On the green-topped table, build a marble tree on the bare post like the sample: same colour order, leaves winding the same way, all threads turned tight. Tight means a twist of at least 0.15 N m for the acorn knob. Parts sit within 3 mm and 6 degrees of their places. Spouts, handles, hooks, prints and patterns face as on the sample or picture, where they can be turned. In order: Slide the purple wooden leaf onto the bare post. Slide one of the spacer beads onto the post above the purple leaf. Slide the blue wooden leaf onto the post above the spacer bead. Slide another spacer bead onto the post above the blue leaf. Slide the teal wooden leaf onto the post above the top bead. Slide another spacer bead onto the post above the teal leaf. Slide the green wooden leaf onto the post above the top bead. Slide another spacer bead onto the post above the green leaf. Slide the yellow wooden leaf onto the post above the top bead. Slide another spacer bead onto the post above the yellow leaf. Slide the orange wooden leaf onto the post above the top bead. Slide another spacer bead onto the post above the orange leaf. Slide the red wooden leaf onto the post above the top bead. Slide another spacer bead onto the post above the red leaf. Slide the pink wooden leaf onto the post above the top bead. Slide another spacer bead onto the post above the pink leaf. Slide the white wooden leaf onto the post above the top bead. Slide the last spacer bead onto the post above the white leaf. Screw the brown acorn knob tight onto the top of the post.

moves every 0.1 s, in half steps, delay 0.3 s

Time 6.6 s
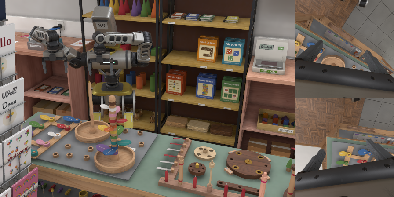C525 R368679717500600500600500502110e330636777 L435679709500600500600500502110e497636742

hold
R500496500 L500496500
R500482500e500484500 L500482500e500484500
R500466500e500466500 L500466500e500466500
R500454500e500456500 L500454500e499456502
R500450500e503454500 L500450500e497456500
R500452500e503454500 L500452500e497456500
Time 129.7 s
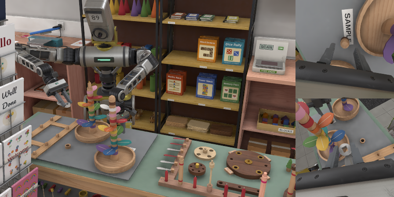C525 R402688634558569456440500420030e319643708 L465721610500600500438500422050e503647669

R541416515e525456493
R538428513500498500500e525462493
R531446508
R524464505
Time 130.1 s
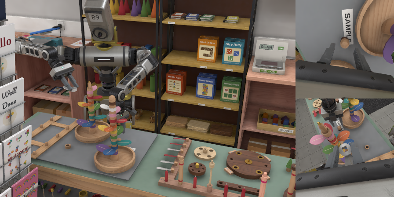C525 R411668638558569457441500419030e323634706 L465721610500600500438500422050e503646669

R513484502
hold
hold
hold
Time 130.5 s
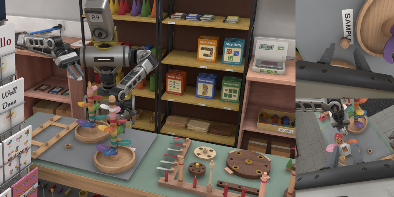C525 R418655640558569458442499419030e328627705 L466721610500600500438500422050e503646669

R500500500
R504500498
R528504493
R551508488
R557508487
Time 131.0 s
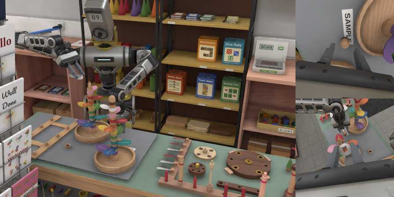C525 R419655640559569458442500419030e328627705 L465721610500600500438500422050e503646669

R545508489
R525512493
R507518498
R500522500
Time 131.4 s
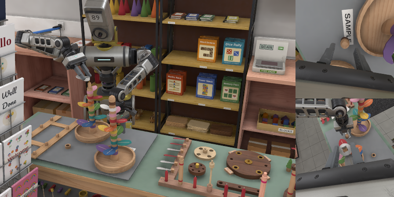C525 R427656638558569458442500419030e334624700 L466721610500600500438500422050e503646669

R499526502
R500528500
R500530500e498502499
R500524500
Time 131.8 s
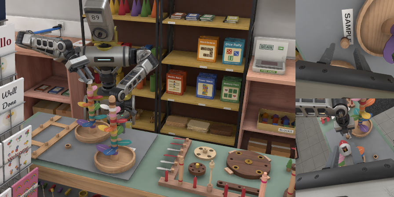C525 R431660637559569458442500419030e336624697 L465721610500600500438500422050e503646669

R500514500500500500518
hold
hold
hold
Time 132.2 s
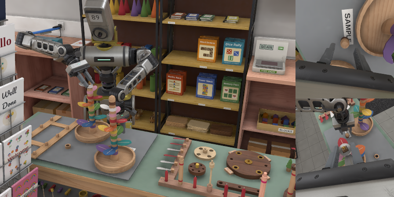C525 R431666637559569457442499419030e336625697 L465721610500600500438500422050e503646669

hold
R500496500
R499490502
R494478505
R482468511
R455466521
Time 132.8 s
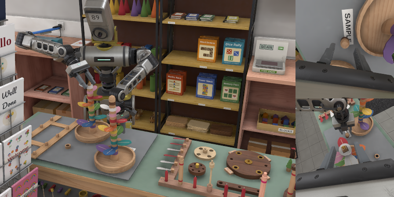C525 R431666637559569458442500419048e336625697 L465721610500600500438500422050e503646669

R428474527500502500500
R409498520
R401526507501502498500e437552555
R411556486
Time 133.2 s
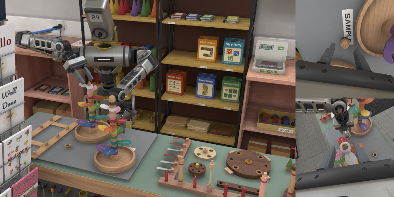C525 R426660639559569457441500419048e332625701 L466721610500600500438500422050e503646669

R431574469500502500500
R457588454
R477594443500502500500
R493594438500502500500e517516460
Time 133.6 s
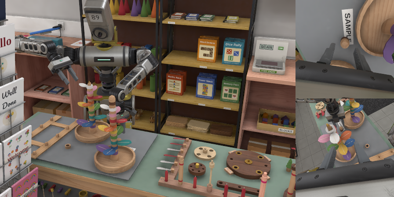C525 R406665641559568457440500420048e320636712 L465721610500600500438500422050e503646669

R502592437
R507592436499502502500
R507594436
R509594437500502500500
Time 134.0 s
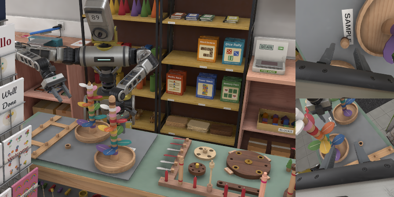C525 R400684630558568456439501420048e319643707 L465721610500600500438500422050e503646669

R508592439
R505586446
R505578456500502500500
R503560470
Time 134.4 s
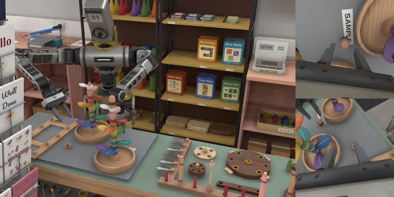C525 R401704616557569456439500421048e326649695 L465721610500600500438500422050e503646669

R501542481498502499500
R502520491
R501506498
hold
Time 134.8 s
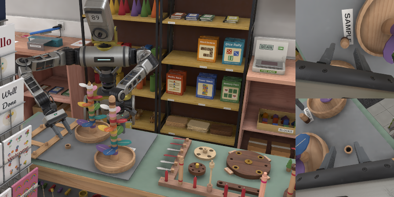C525 R402721607557569456438501421048e332660687 L465721610500600500438500422050e503646669

hold
R504516495
R509532492500502503500
R509538494
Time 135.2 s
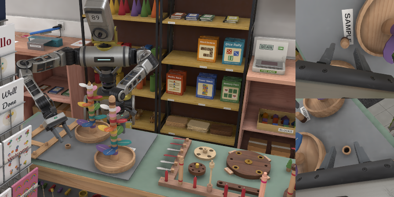C525 R402724606557568455438500422048e333662687 L465721610500600500438500422050e503646669

R504532498
R500524500
R500514500
hold
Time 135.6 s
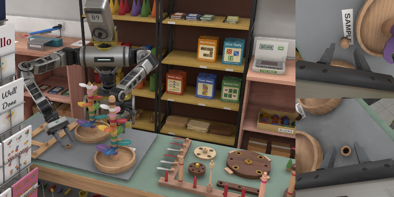C525 R404730604556569454437500422048e335664685 L466721610500600500438500422050e503646669

hold
R500500500500500500460
R500500500500500500460
R500500500500500500460
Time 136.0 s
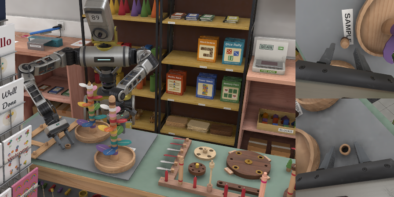C525 R404733604556569454437500422048e336666685 L465721610500600500438500422050e503646669

R500500500500500500490
R500500500500500500490
R500500500500500500490
R500498500
R500494500
R500486500
R500472500
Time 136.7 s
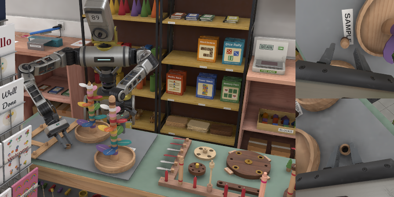C525 R404733604556569454437500422027e336666685 L465721610500600500438500422050e503646669

R499456502
R499440512e487454511 Le498500499
R498426523
R496414532
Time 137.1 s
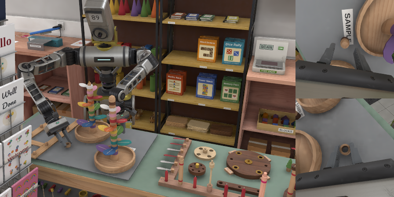C525 R404730604556569454437500422027e335664685 L465721610500600500438500422050e503646669

R496410536
R497406535
R498406533
R498406533
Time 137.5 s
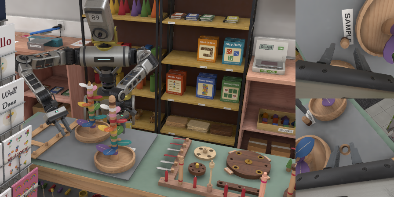C525 R403717608556569454437500422027e331654689 L465721610500600500438500422050e502646669

R501408533e486460532
R505408534e490460530
R508408536e493464527
R514408538e497464525
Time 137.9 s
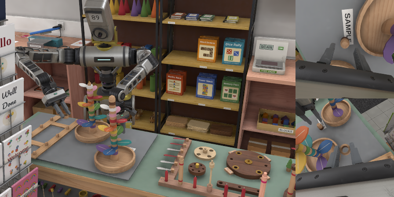C525 R402696615556569454437499423027e326644696 L465721610500600500438500422050e503646669

R519412541
R530420547
R539428551
R546442552
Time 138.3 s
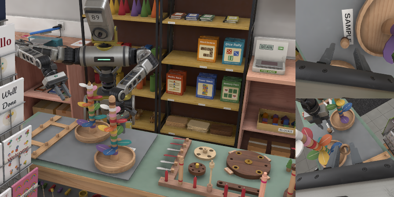C525 R404676623556569454437500422027e325636703 L465721610500600500438500422050e503646669

R548456546
R542474534
R533488519
R518496509
